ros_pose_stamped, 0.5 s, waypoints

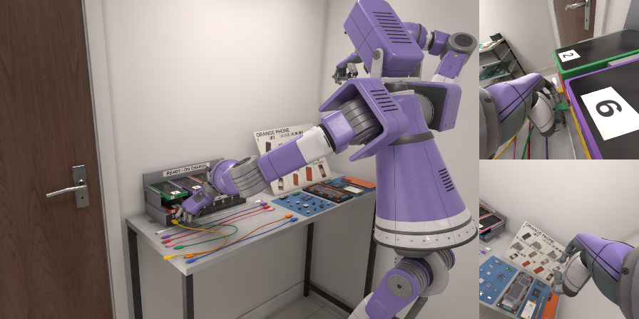R 399 -273 1332, 0 0 -100, 100 0 0, 11, tips 17 28 106, 17 66 108, 6 43 74, -10 40 66. L 545 401 865, 35 2 -94, 8 -100 1, 3, tips 17 -34 106, 22 -60 108, 6 -45 63, -10 -43 56. Base. Camera -478 1000 1428, 74 -61 -27, -63 -77 1
right_pose: {position: {x: 0.3991, y: -0.2734, z: 1.3317}, orientation: {x: 0.706, y: 0.708, z: 0.000, w: 0.001}}
right_gripper: {position: 0.0115}
right_thumb: {thumb_x: 0.0174, thumb_y: 0.0282, thumb_z: 0.1065}
right_index: {index_x: 0.0174, index_y: 0.0662, index_z: 0.1075}
right_middle: {middle_x: 0.0062, middle_y: 0.0432, middle_z: 0.0741}
right_ring: {ring_x: -0.0100, ring_y: 0.0403, ring_z: 0.0659}
left_pose: {position: {x: 0.5452, y: 0.4006, z: 0.8646}, orientation: {x: -0.983, y: -0.041, z: -0.180, w: 0.002}}
left_gripper: {position: 0.0032}
left_thumb: {thumb_x: 0.0167, thumb_y: -0.0341, thumb_z: 0.1059}
left_index: {index_x: 0.0215, index_y: -0.0599, index_z: 0.1082}
left_middle: {middle_x: 0.0064, middle_y: -0.0446, middle_z: 0.0631}
left_ring: {ring_x: -0.0099, ring_y: -0.0434, ring_z: 0.0562}
base: {forward: 0.0000, left: 0.0000, turn_left: 0.000}

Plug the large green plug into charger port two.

right_pose: {position: {x: 0.3998, y: -0.2736, z: 1.3314}, orientation: {x: 0.706, y: 0.708, z: 0.000, w: 0.000}}
right_gripper: {position: 0.0116}
right_thumb: {thumb_x: 0.0170, thumb_y: 0.0282, thumb_z: 0.1059}
right_index: {index_x: 0.0172, index_y: 0.0663, index_z: 0.1076}
right_middle: {middle_x: 0.0061, middle_y: 0.0432, middle_z: 0.0743}
right_ring: {ring_x: -0.0100, ring_y: 0.0403, ring_z: 0.0664}
left_pose: {position: {x: 0.5474, y: 0.3990, z: 0.8646}, orientation: {x: -0.983, y: -0.040, z: -0.180, w: 0.001}}
left_gripper: {position: 0.0000}
left_thumb: {thumb_x: 0.0196, thumb_y: -0.0462, thumb_z: 0.1000}
left_index: {index_x: 0.0208, index_y: -0.0469, index_z: 0.1001}
left_middle: {middle_x: 0.0064, middle_y: -0.0446, middle_z: 0.0636}
left_ring: {ring_x: -0.0099, ring_y: -0.0434, ring_z: 0.0561}
